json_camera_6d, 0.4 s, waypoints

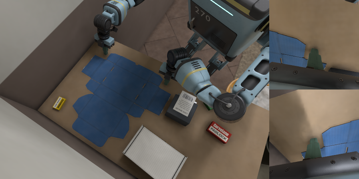R -184 -236 986, -8 56 83, 85 47 -24, 0. L 181 -40 883, -7 55 83, 85 46 -24, 0. Base. Camera 818, -5 -39 -92
{"right": {"position": [-0.184, -0.236, 0.986], "rotation": [0.520, -0.684, 0.511, 0.851, 0.469, -0.237], "gripper": 0.000}, "left": {"position": [0.181, -0.040, 0.883], "rotation": [0.517, -0.691, 0.504, 0.853, 0.464, -0.239], "gripper": 0.000}, "base": [0.000, 0.000, 0.000]}

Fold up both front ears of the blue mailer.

{"right": {"position": [-0.167, -0.225, 0.982], "rotation": [0.521, -0.690, 0.503, 0.851, 0.466, -0.242], "gripper": 0.000}, "left": {"position": [0.163, -0.049, 0.890], "rotation": [0.518, -0.694, 0.500, 0.853, 0.463, -0.242], "gripper": 0.000}, "base": [0.000, 0.000, 0.000]}
